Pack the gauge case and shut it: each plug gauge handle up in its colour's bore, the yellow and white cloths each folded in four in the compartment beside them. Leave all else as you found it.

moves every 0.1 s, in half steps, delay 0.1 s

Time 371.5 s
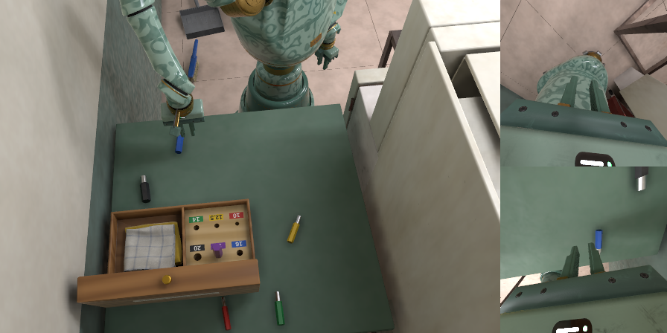C560 R448778435499600502401499488034e430666472 L570884591500600500563500422024e592771630

R465540512530514501500
R460546514532516500500
R462544513531516499500
R473532510523512500500
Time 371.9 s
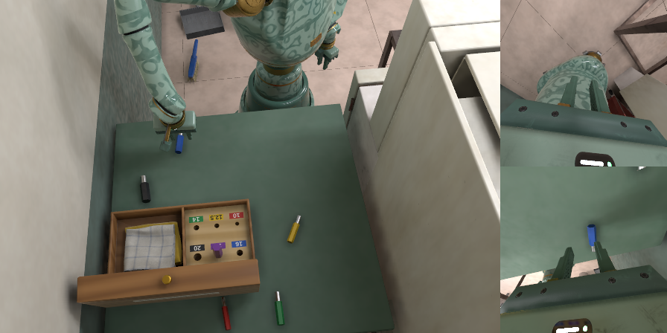C560 R441786437500598522400501498039e429674464 L570884591500600500563500422024e592771630

R483520506515506502500
R491508504508502502500
hold
hold
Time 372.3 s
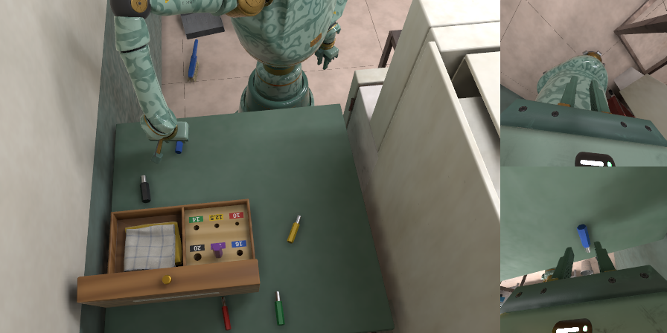C560 R437791438502594534400500505039e429680459 L570884591500600500563500422024e592771630

R499522502
R498544503
R497558501
R497560501
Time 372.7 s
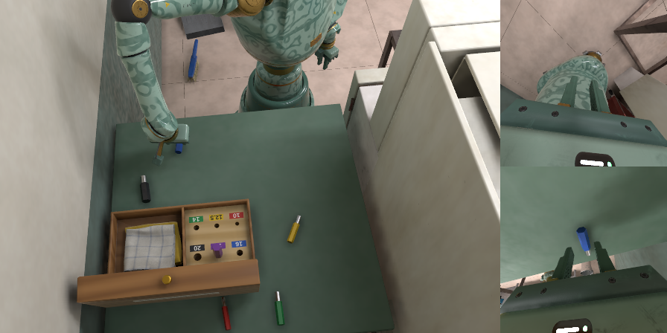C560 R436796439502594534400500505039e429683456 L570884591500600500563500422024e592771630

R499546502
R502526501497500501500
hold
hold
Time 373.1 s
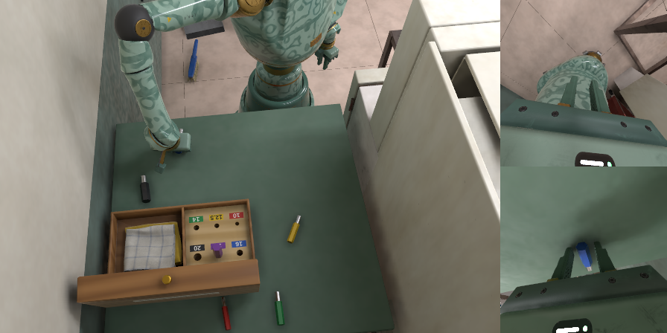C560 R436806439502594534400500505039e430691452 L570884591500600500563500422024e592771630

R500502500500500500461
hold
hold
hold
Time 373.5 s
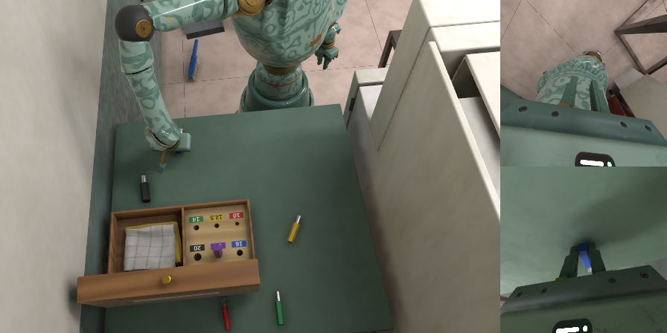C560 R436806439501594534400499505021e430690452 L570884591500600500562500422024e592771630

R502496501
R502486501
R500466500496500500500
R499440497488500500500
R499418495482500499500
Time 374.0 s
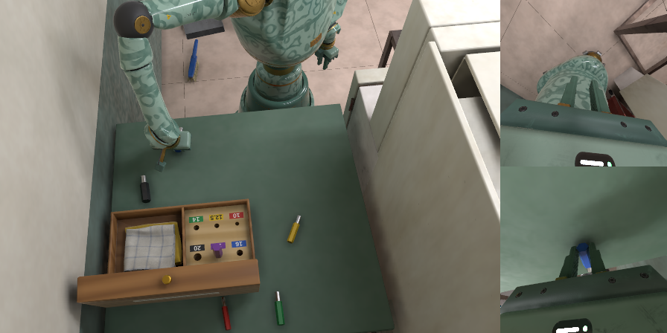C560 R436803439501595532400500505021e429687454 L570884591500600500563500422024e592771630

R499404495475498499500
R505408487469498498500
R513422473467498497500
R525448457466498499500
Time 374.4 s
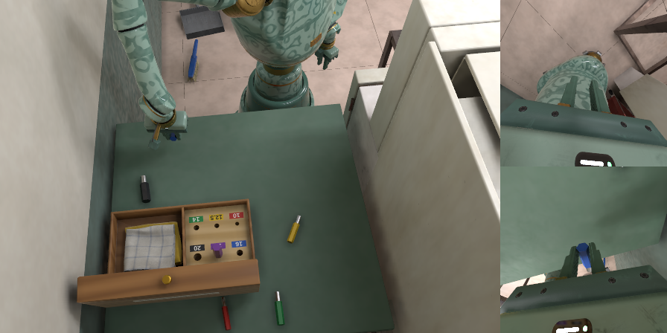C560 R437784437501599514400501503021e428671470 L570884591500600500563500422024e592771630

R535474439463498500500e513478510
R542488427463498500500e517486482
R544492424463498500500e522488469
R547494423462498499500e521492464
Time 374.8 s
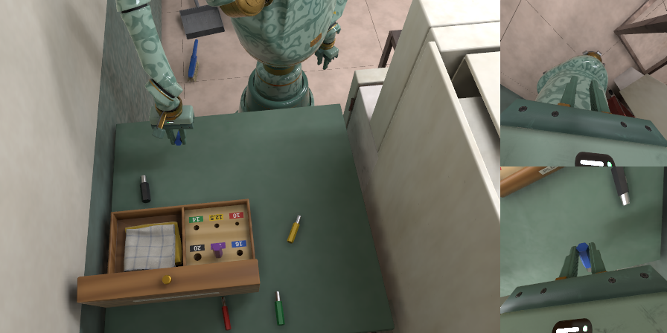C560 R444776425501599488400501501021e431665473 L570884591500600500563500422024e592771630

R550494425462496499500e496518479
R551492423462496499500e462554501
R549490422460498498500e446580510
R548488421460498498500e451590502
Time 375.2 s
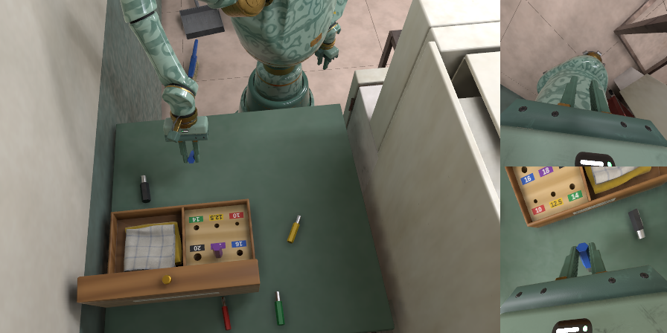C560 R454775409503592461400502497021e430669469 L570884591500600500562500422024e592771630

R549488420459498499500
R550488421459498499500
R551486423459498499500
R550486425461498500500e499576462
